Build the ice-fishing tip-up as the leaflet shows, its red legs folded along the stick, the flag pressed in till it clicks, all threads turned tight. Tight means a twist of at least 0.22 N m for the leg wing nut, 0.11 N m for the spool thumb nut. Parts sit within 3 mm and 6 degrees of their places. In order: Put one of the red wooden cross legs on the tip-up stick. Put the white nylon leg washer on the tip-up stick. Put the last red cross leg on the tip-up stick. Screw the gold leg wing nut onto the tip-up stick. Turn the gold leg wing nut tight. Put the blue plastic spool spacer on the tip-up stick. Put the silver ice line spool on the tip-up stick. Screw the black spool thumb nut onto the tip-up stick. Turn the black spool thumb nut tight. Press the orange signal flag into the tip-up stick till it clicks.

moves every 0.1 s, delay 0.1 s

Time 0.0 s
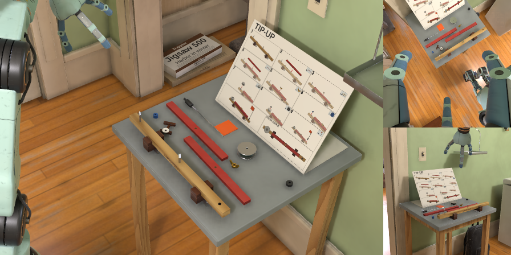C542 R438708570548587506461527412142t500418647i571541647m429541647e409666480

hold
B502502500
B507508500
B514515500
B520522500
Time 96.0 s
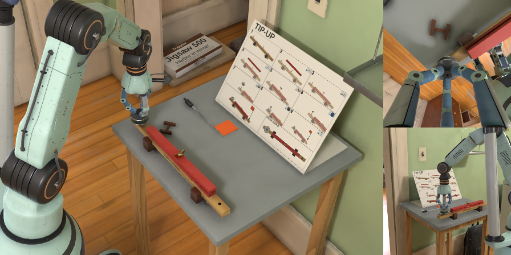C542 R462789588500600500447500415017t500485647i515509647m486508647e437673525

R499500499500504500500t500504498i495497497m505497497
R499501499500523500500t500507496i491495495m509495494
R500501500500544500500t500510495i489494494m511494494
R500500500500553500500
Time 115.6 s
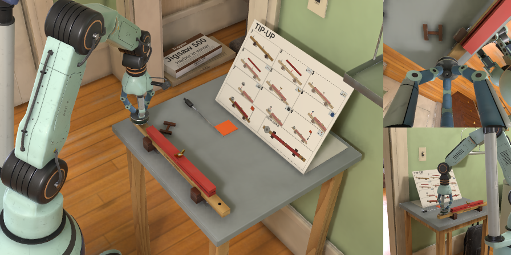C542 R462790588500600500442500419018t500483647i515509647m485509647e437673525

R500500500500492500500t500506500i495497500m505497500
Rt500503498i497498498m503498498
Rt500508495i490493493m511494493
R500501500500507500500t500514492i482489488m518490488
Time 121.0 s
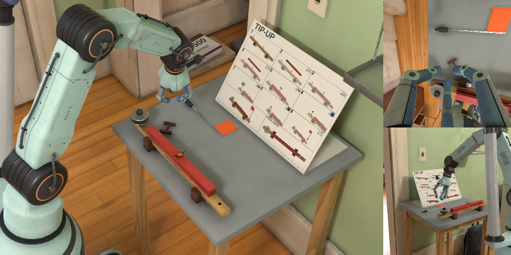C542 R489781595493594532518533407026t500479646i518511647m482511647e445675520

R536503510513488503500
R533509513513488504500
R528515516513487505500
R517523519513487506500
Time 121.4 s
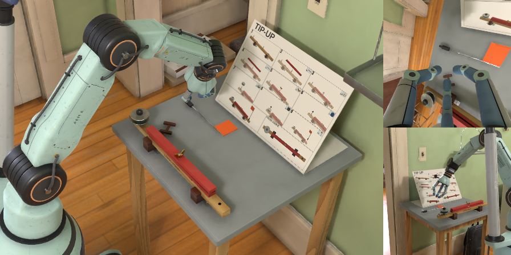C542 R505783601480586548532552421027t500479647i519511646m481511647e459685524

R506528521512488506500
R498529519510490505500
R493527516508492505500
R493521512505496503500
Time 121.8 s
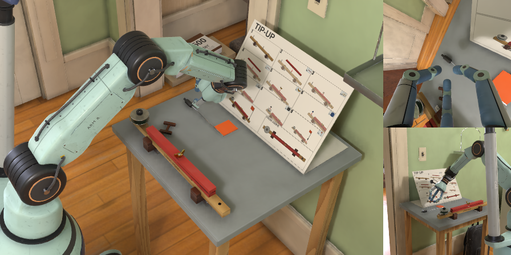C542 R508795610462573557541568439027t500479647i519511646m481511647e473704533

R494514508502499501500
R496506504
R499502501
hold
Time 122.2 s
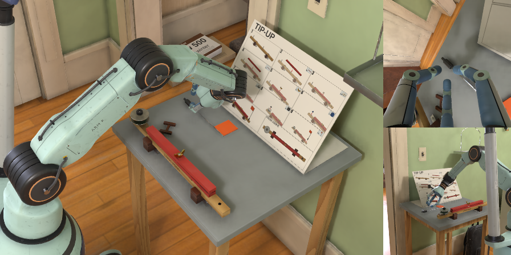C542 R506800613459571558541571442027t500479647i519511646m481511647e474707535

hold
hold
R495506507
R489513513
R488517515
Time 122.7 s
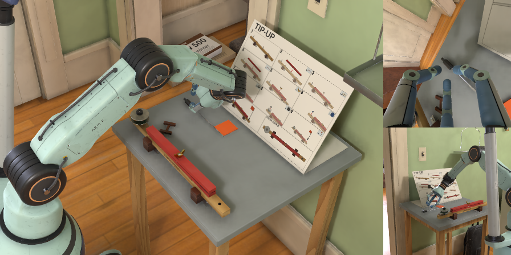C542 R505801614459571558541571442027t500479647i519511646m481511647e474707535

R490518513
R493515509
R496511505
hold
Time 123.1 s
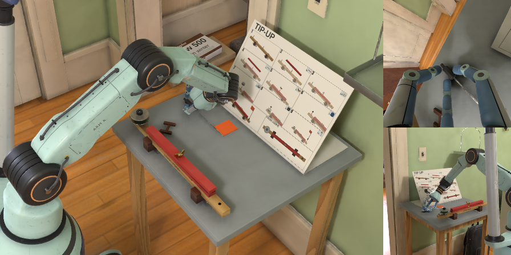C542 R501808620459571558541571442027t500479647i519511646m481511647e474711540

hold
Rm499503501
Ri501503501
hold
Ri501504502m499504502
hold
Rm499505502
Rt500505500i496501501m504501501
Ri496499500m504499500
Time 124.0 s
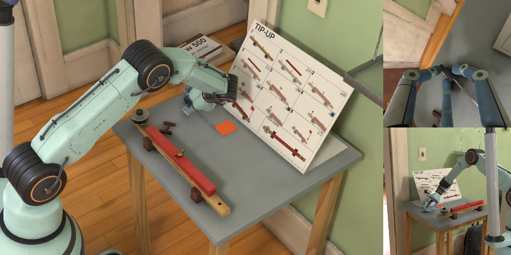C542 R501809620459571558541571442025t500479647i518509646m482509646e474711540

Rt500505500i495499500m505499500
Rt500505500i495499500m505499500
Rt500505500i500502500m500501500
Rt500505500m500502500
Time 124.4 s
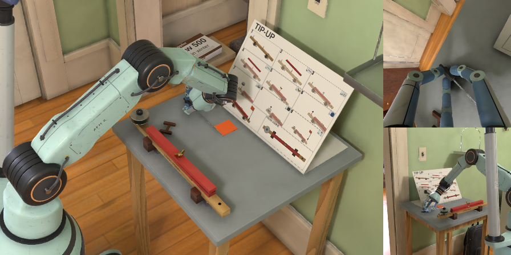C542 R501809620459571558541571442015t500485647i514507647m486507647e474711540

Rt500501499i496500499m504499499
Rt500504498i492497497m509497497
Rt500504497i491496496m509496496
R500498500
R500493500i492498497
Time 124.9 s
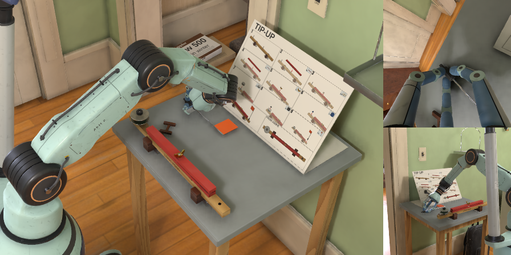C542 R500809620459571558541571442012t500488646i514506646m487506646e474711540

R498482499m508498497
R496474497500499499500t500502499
R496471496499497495500i491498496
R496471495498495490500m509498496
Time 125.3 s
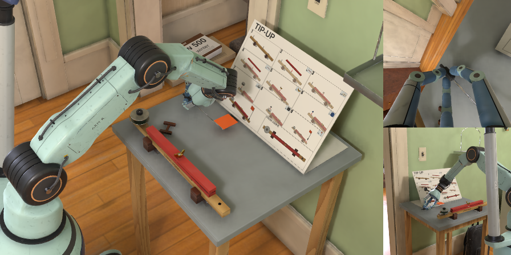C542 R499801620460571557542570443012t500489645i514506646m486506647e470704537

R496474494497494487500
R497476492497494484500
R498479489497493484500i492498497
R498480487497493484500
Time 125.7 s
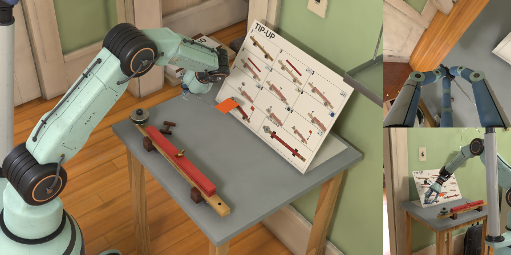C542 R498791617470580552558559444012t500489645i514507646m486506647e464695534

R500482484496494483500
R501484481496494483500i491498496m509499496
R501487479496493484500t500501500
R502490476495493484500
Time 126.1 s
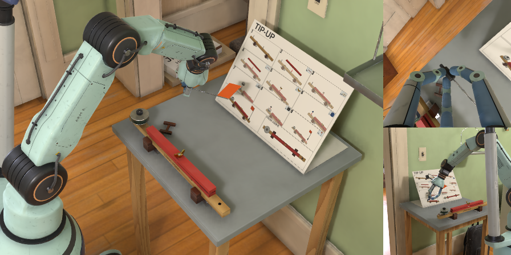C542 R499782609488588545578537449012t500489645i514507646m487507646e453682526

R504493474494493484500
R504496474495493484500
R505497473495492484500i491499496
R505498472494492485500
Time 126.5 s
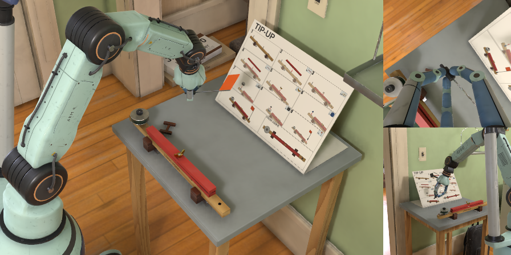C542 R501780597506592539589512457012t500489646i514507646m487507646e446675519

R505499472494492485500
R505499471495492485500
R505499470495491485500
R506499469495491485500
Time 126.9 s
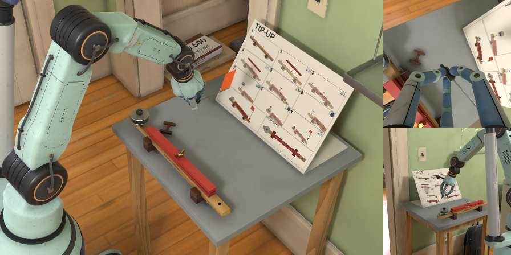C542 R503779586521592534594491467012t500489646i514507646m487507646e441671514

R506499469495491486500
R506499468494490486500t500500499
R507499466495490486500m510499496
R507499464495490486500
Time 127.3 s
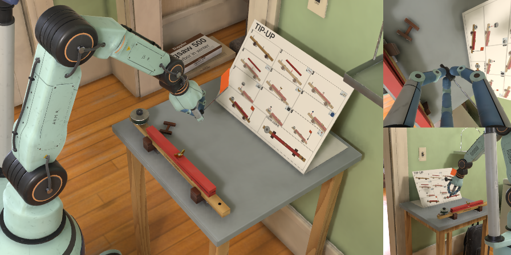C542 R506779572536588531593468483012t500489646i514507646m487507646e435668507

R507498463495490487500t500500501
R508498462495489487500
R510498458494489487500
R510498455494489487500
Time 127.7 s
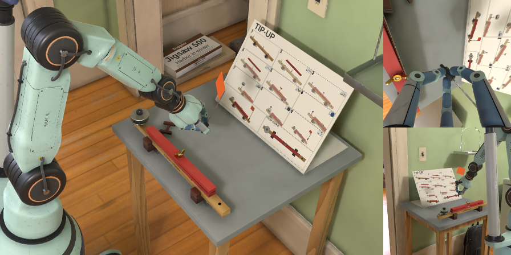C542 R510778556548581532586449501012t500488646i514507646m487507646e429665501

R511497451494489488500
R512496449494489489500
R512497448493489490500
R512498448493489491500
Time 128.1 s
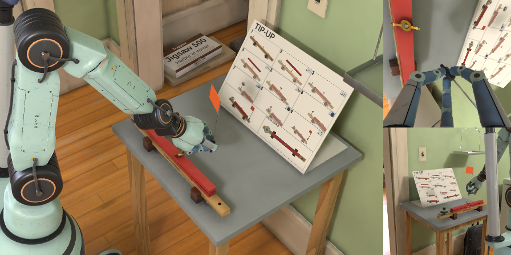C542 R514777535557574535573435520012t500488646i514507646m487507646e425664498

R511501448494489493500
R509505451495489496500
R505514461496490499500
R502522472498492502500
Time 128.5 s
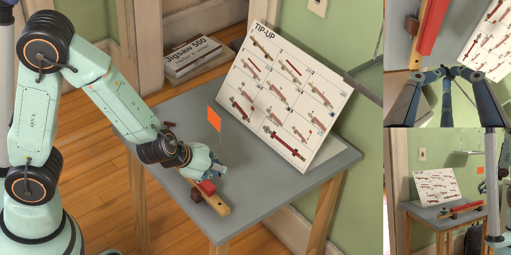C542 R519778510557572540560430539012t500488646i514507646m487507646e432666496

R500521485499495502500
R498516494
R498508499
R499502500499501500500
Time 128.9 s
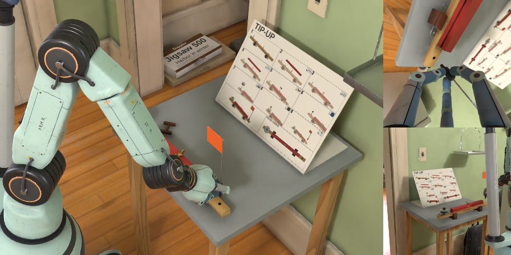C542 R518787504553573543559432544012t500488646i514507646m487507646e440668494

R500501500
hold
hold
hold
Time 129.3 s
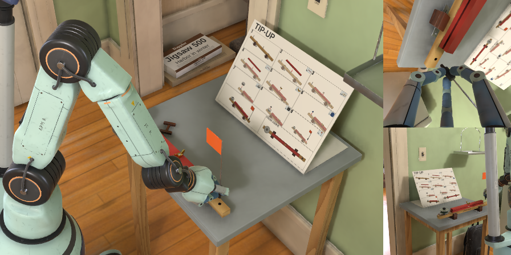C542 R518787504553574542559432544012t500488646i514507646m487507646e440668494

R500507501499501500500
R501514501498502501500
R501513500499502501500
R501508500
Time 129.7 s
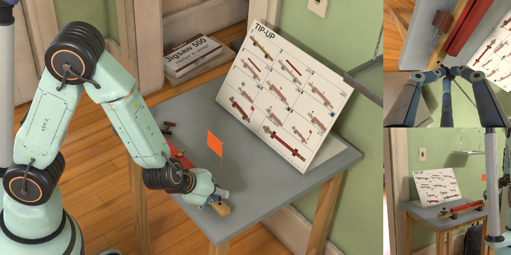C542 R519791504554575540560433544012t500488646i514507646m487507646e443669494

R500504500
hold
Rm510498496
R500500500
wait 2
R500501500
hold
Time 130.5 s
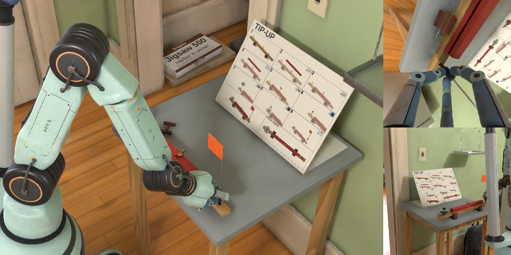C542 R519792505554575539561433544012t500488646i514507646m487507647e445670494

R500502499
R500502499
R500502500
R499503501
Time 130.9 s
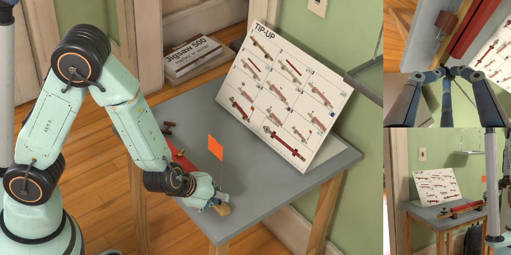C542 R519793504554575539561433544012t500488646i514507646m487507647e445670494

R499503500
R500502500
hold
hold
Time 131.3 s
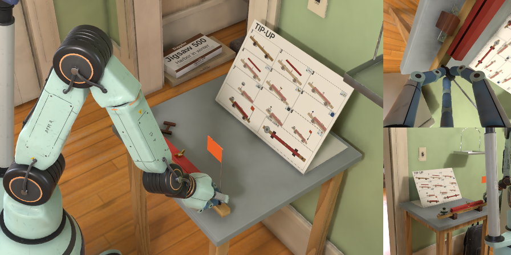C542 R519794504554575539561433544012t500488646i514507646m487507647e446671493

R500500500
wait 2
R500502500
R500503500
R500504500
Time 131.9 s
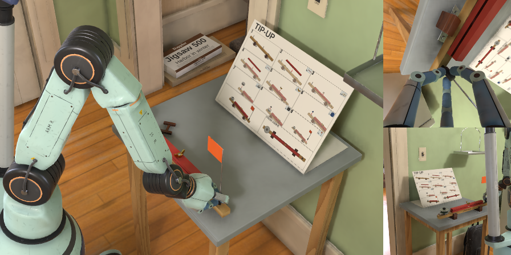C542 R519795504554575539561433544012t500488646i514507646m487507647e447671493

R500504500500501500500
R500504500
R500503500
hold
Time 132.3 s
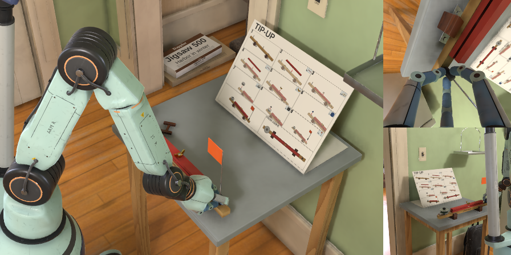C542 R519796504554575539561433543012t500488646i514507646m487507647e448672493

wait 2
R500501500t500504498i484496493m515495492
Rt500510494i478493488m522492487
R500502500t500511494i477492487m523491486
R500503500t500509495i477492486
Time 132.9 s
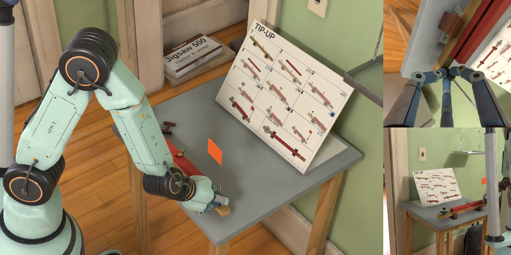C542 R519797504554575539561433543009t500491644i513507646m487506646e449672493

R500503500t500506497i477492486m524491485
R500504500m524492485
R500505500i478492487m523492486
R500506500t500504498
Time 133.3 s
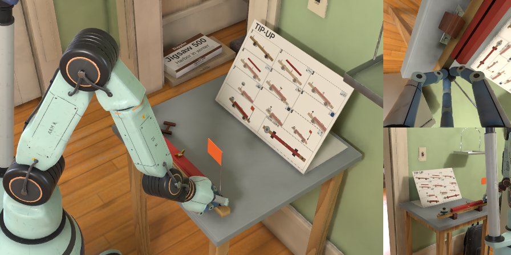C542 R519797504554574539560433543008t500493643i513507646m487507646e450672493

R500507500i478493487
R500507500
R500507500i477492487
Rt500502499m523491486
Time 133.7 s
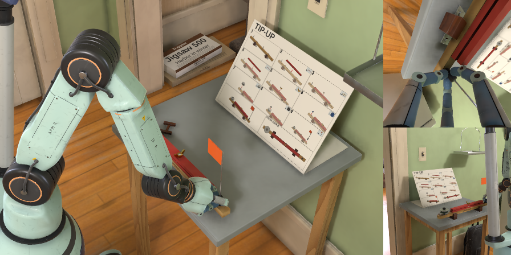C542 R518798504555574539560433543008t500494643i513509646m488508646e450673493

Rt500507496i480487488m519487488
R501506501
R501503501
R501499501i480491489m520491489
R501496501i481495490m519495490
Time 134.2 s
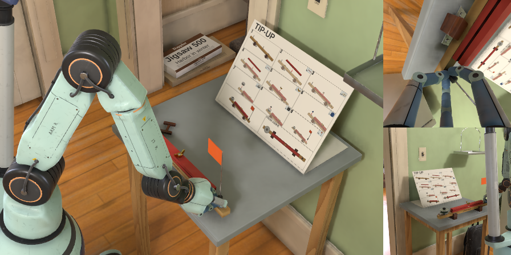C542 R518798504554574539561433543003t500496642i512503645m488503645e451673493

R501494500t500506496
R501494500i481497490
R501494500m519497489
hold
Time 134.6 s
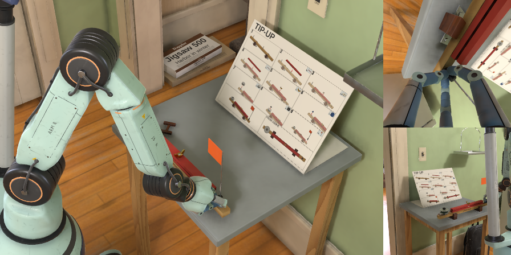C542 R518797504554575539561434543003t500495642i512501645m489501645e449672493

Ri480499489m520498489
hold
Ri481495489m519495489
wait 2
R500500500500500499500t500507496
R500503499t500507496i483494489m517494489
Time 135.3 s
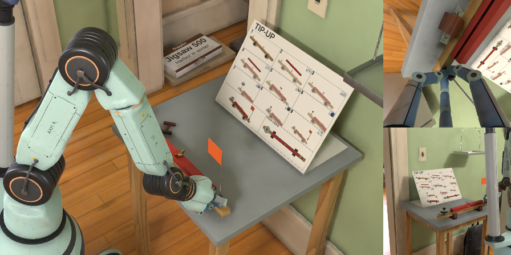C542 R519797504554575539561434543004t500494642i512500645m489500645e449672493

Rt500501499i489498493m511498493
Rt500489503i501504499m498505499
R500502500t500481504i509509501m490510501
Rt500482504i511510502m488511502
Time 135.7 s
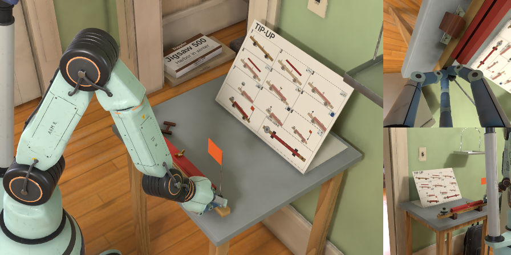C542 R519798504554574539561433543011t500486644i514503644m487503644e450672493

Ri511511502m489512503
Rt500496501i505507502m495505502
Ri501503501m499502501
R499499499
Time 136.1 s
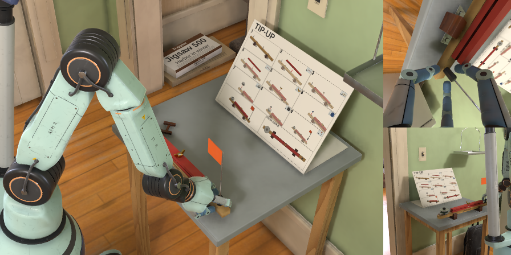C542 R519798504554575539561433543036t500475646i523513647m477513647e450672493

R494492496i499500500
R488483491i499499500
R487474484
R489468479
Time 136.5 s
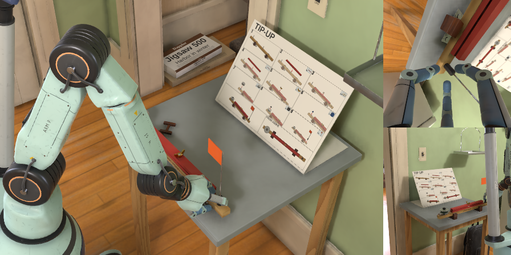C542 R515792501554574539561433543035t500475647i522513647m478513647e445670493

R493469478
R498473480
R500482486
R500489491
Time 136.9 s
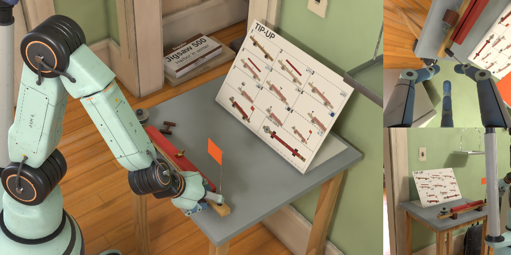C542 R513780492554574539561433543034t500475647i522512647m478513647e432665495

R500495496
hold
hold
hold
R501496490t500492500i507504500m494504500
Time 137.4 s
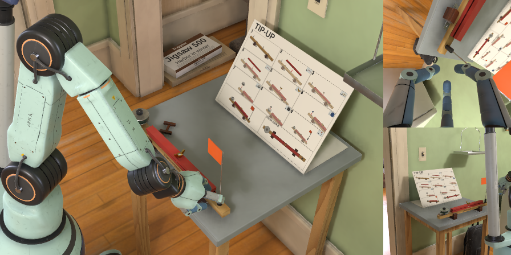C542 R512778491554575539561433543034t500475647i522512647m478513647e430665495

R501491479
R501487470
R501486466
R501488469
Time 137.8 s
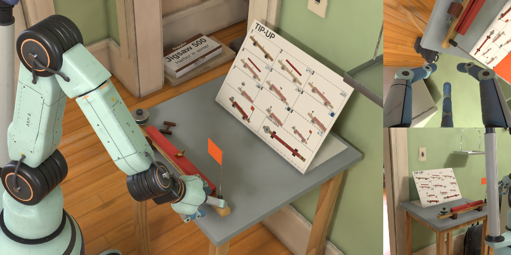C542 R513773481554574539561433543049t500467647i528516647m472516647e431665494

R501492478
R501496489
hold
hold
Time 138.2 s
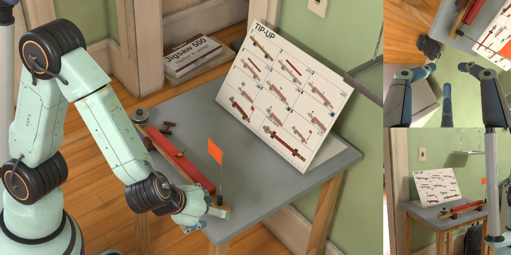C542 R513770473554575539561433543050t500467647i529516647m472517647e432665492

hold
hold
hold
hold
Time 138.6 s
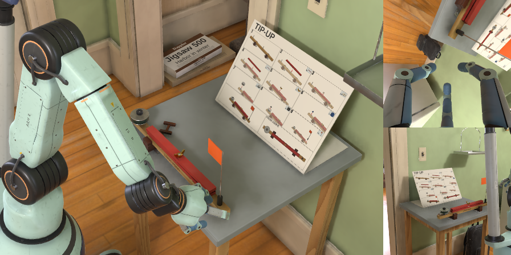C542 R513770473554575539561433543050t500467647i529516647m472517647e432665492

hold
hold
hold
hold
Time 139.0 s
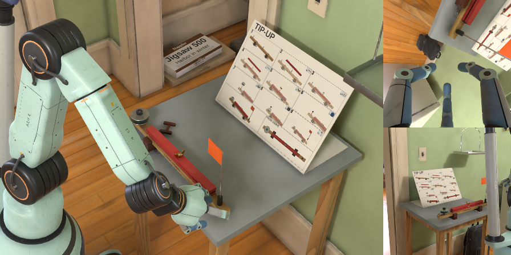C542 R513770473554575539561433543050t500467647i529516647m472517647e432665492

done
